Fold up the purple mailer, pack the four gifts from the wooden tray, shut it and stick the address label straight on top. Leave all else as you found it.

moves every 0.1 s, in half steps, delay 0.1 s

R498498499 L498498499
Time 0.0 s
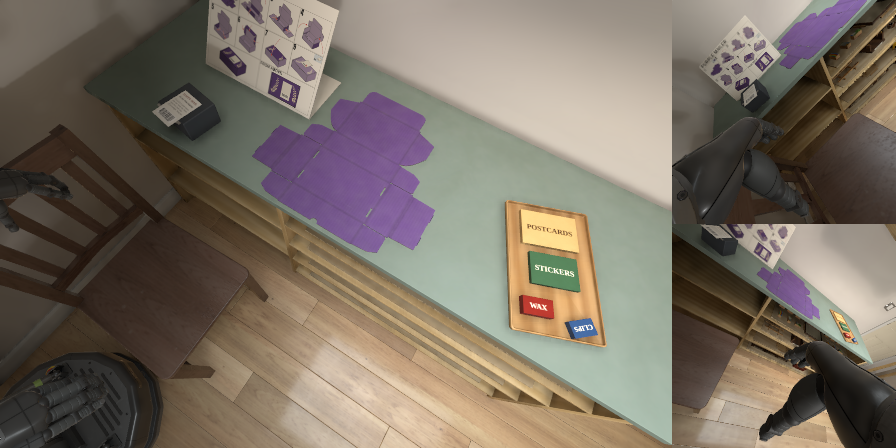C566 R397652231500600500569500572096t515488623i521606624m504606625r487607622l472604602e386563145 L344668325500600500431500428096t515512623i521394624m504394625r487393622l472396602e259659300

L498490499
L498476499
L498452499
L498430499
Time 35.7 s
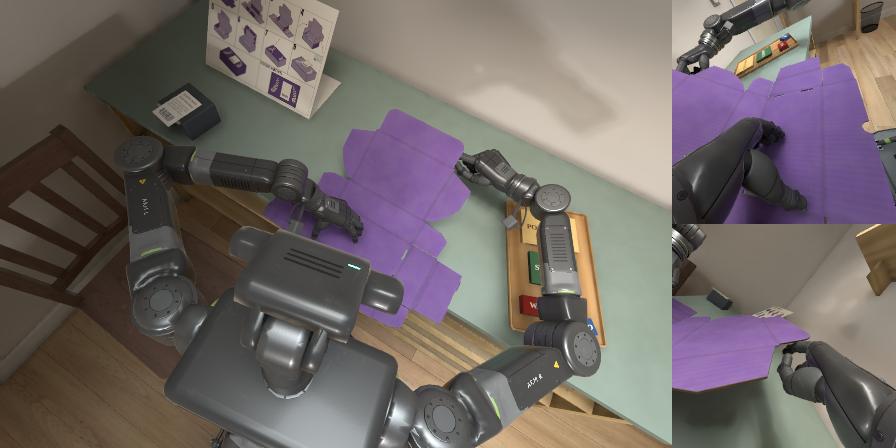C566 R589679365458579546446438558000t533578595i529610622m506540564r490537559l478537554e615662256 L508698324501598483400501503092t515507624i522400625m504400625r487399621l473402606e406650344

R511530513497500497500 L496500499
R505514505 L493488504498494508500
L482482514499484504500
R499496498 L468480524499474502500m500501500
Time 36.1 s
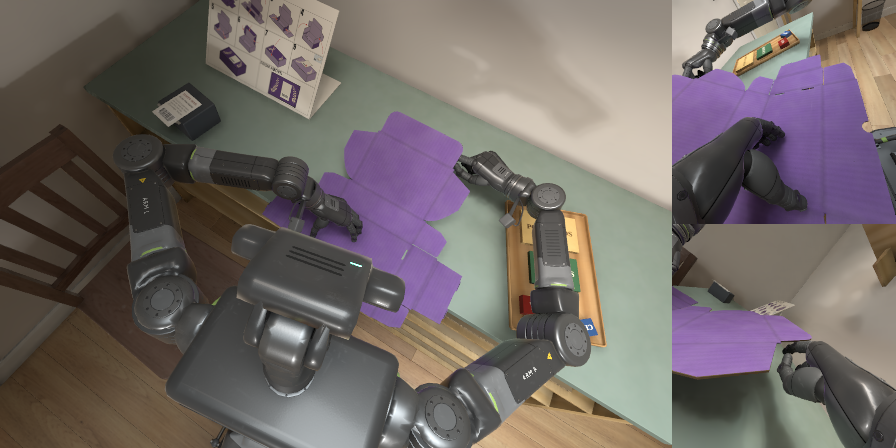C566 R591684368459580544446440559000t533578595i529610622m506540564r490537559l478537554e613664259 L507696325498598482400498501095t515507624i522400625m502394626r487399621l473402606e406649344

L458484532502466501500m502505500
L454486537502464499500m502505500
L454488539502462499500e446486470
L451488540501460498500m500502500e447486466
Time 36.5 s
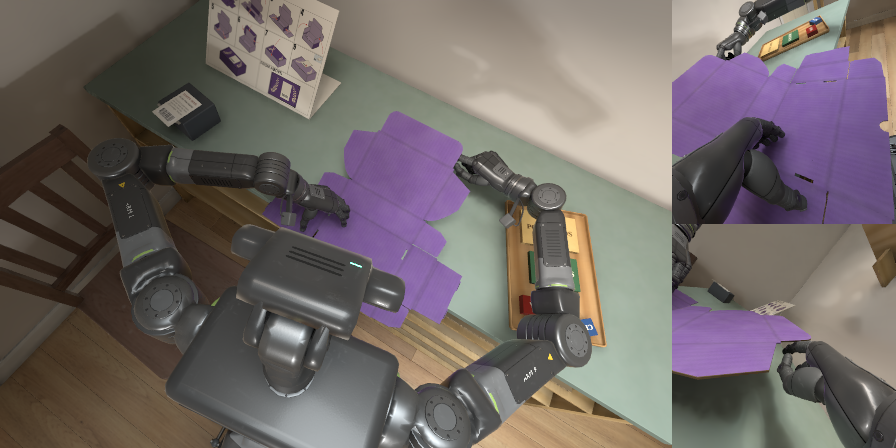C566 R591684368460580544445440559000t533578595i529610622m506540564r490537559l478537554e613663259 L499693332503598483403499478093t515507624i522400625m504398626r487399621l473402605e397647339

L452490538501460498500
L452492536502462499500
L450498538502462501500
L450504538502462501500
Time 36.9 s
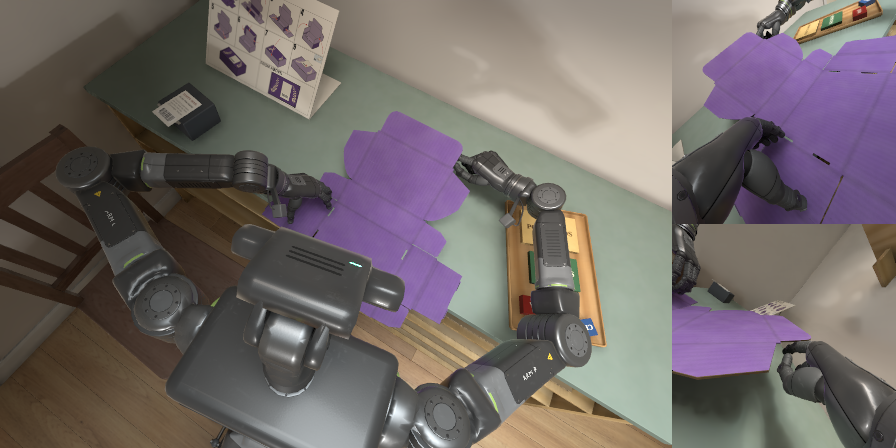C566 R591684368460580544445440559000t533578595i529610622m506540564r490537559l478537554e613663259 L489692340509599485412501452092t515507624i522400625m504400626r487399621l472402605e386645332

L450508536501462498500
L449508535502460499500
L452510532502464499500
L459514526502470499500
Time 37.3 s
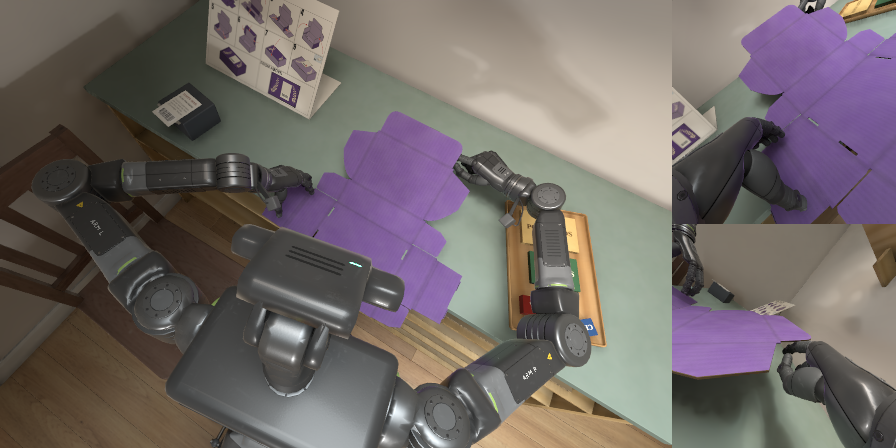C566 R591684368460580544445440559000t533578595i529610622m506540564r490537559l478537554e613664259 L480693348513599489429502430092t515507624i522400625m504400626r487399621l472402605e378645325

L472522519500478500500
L485526508
L496526501
L500520500
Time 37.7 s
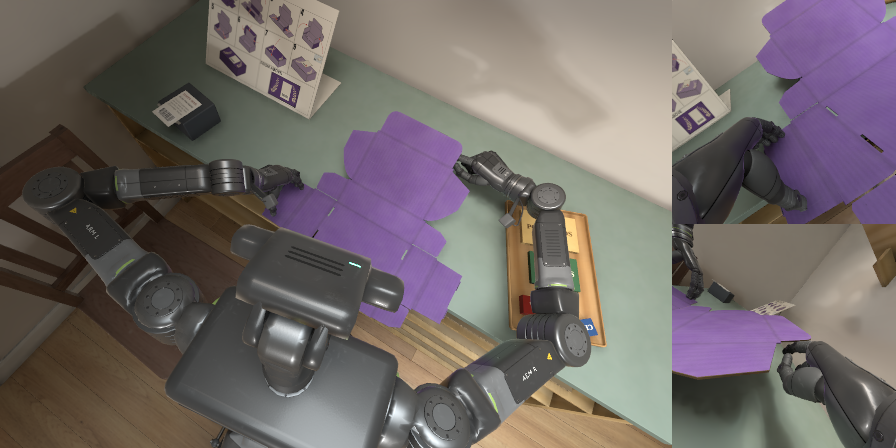C566 R591684368460580544445440559000t533578595i529610622m506540564r490537559l478537554e613664259 L475698352515598491438503422092t515507624i522400625m504400625r487399621l472402605e375646321

L499522498m500499500
L499524498
L499526498t500499501m500498501
Lt500498501m500497501
